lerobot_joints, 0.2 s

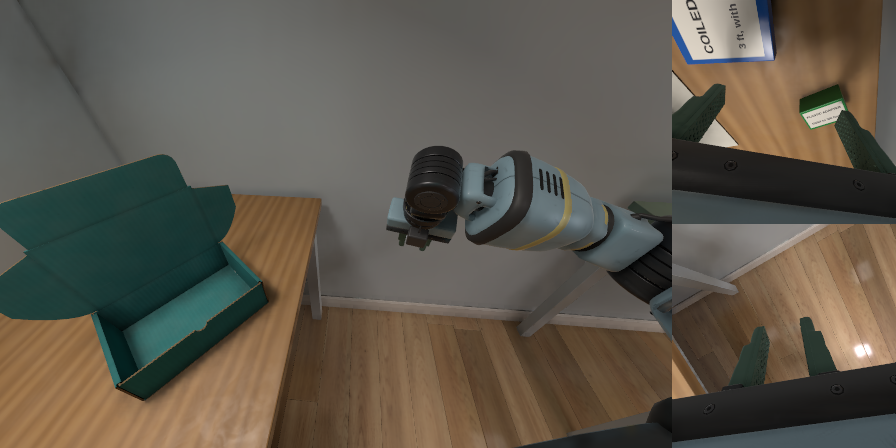R joints 102 42 -72 112 62 -103 91, 526 -223 952, 31 -18 -93, -46 -89 2, 32. L joints 44 115 -74 78 -30 54 -103, 205 734 873, 13 -17 -98, 70 71 -3, 110. Torso joints 414. Base. Head -8 42. Camera 193 -11 1327, 74 -10 -67, -14 -99 0
{"right_j1.pos": 101.6, "right_j2.pos": 42.3, "right_j3.pos": -72.4, "right_j4.pos": 112.5, "right_j5.pos": 62.0, "right_j6.pos": -103.3, "right_j7.pos": 90.8, "right_grip.pos": 29, "left_j1.pos": 44.2, "left_j2.pos": 115.1, "left_j3.pos": -74.0, "left_j4.pos": 78.3, "left_j5.pos": -30.1, "left_j6.pos": 53.6, "left_j7.pos": -103.0, "left_grip.pos": 100, "t1.pos": 414.0, "forward.pos": 0.0, "left.pos": 0.0, "turn_left.pos": 0.0, "pan.pos": -7.9, "tilt.pos": 42.0}

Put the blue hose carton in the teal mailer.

{"right_j1.pos": 101.6, "right_j2.pos": 42.3, "right_j3.pos": -72.4, "right_j4.pos": 112.4, "right_j5.pos": 62.0, "right_j6.pos": -103.3, "right_j7.pos": 90.7, "right_grip.pos": 29, "left_j1.pos": 41.3, "left_j2.pos": 123.8, "left_j3.pos": -79.8, "left_j4.pos": 89.4, "left_j5.pos": -29.8, "left_j6.pos": 44.8, "left_j7.pos": -94.9, "left_grip.pos": 100, "t1.pos": 414.0, "forward.pos": 0.0, "left.pos": -0.1, "turn_left.pos": 0.0, "pan.pos": -8.0, "tilt.pos": 42.0}
